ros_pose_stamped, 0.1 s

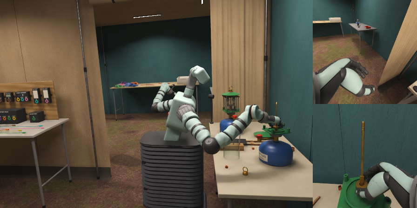R 628 -305 215, 30 64 -71, 94 -31 11, 23, tips 13 21 104, 18 54 105, 4 58 105. L -2 621 228, 65 -20 -74, -7 -98 19, 30, tips 13 -18 104, 18 -61 105, 3 -60 105. Base. Camera 217 -1738 638, -19 97 -18, 98 18 -7
right_pose: {position: {x: 0.6284, y: -0.3047, z: 0.2147}, orientation: {x: -0.737, y: -0.558, z: -0.337, w: 0.177}}
right_gripper: {position: 0.0226}
right_thumb: {thumb_x: 0.0128, thumb_y: 0.0209, thumb_z: 0.1043}
right_index: {index_x: 0.0178, index_y: 0.0539, index_z: 0.1051}
right_middle: {middle_x: 0.0036, middle_y: 0.0583, middle_z: 0.1048}
left_pose: {position: {x: -0.0023, y: 0.6209, z: 0.2278}, orientation: {x: 0.932, y: -0.001, z: 0.346, w: 0.104}}
left_gripper: {position: 0.0301}
left_thumb: {thumb_x: 0.0128, thumb_y: -0.0179, thumb_z: 0.1043}
left_index: {index_x: 0.0178, index_y: -0.0607, index_z: 0.1052}
left_middle: {middle_x: 0.0034, middle_y: -0.0605, middle_z: 0.1054}
base: {forward: 0.0000, left: 0.0000, turn_left: 0.000}

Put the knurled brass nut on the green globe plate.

right_pose: {position: {x: 0.6282, y: -0.3048, z: 0.2118}, orientation: {x: -0.737, y: -0.558, z: -0.337, w: 0.177}}
right_gripper: {position: 0.0081}
right_thumb: {thumb_x: 0.0133, thumb_y: 0.0352, thumb_z: 0.1007}
right_index: {index_x: 0.0177, index_y: 0.0477, index_z: 0.1035}
right_middle: {middle_x: 0.0039, middle_y: 0.0490, middle_z: 0.1014}
left_pose: {position: {x: -0.0024, y: 0.6209, z: 0.2278}, orientation: {x: 0.932, y: -0.001, z: 0.347, w: 0.104}}
left_gripper: {position: 0.0302}
left_thumb: {thumb_x: 0.0129, thumb_y: -0.0177, thumb_z: 0.1043}
left_index: {index_x: 0.0177, index_y: -0.0602, index_z: 0.1052}
left_middle: {middle_x: 0.0035, middle_y: -0.0610, middle_z: 0.1054}
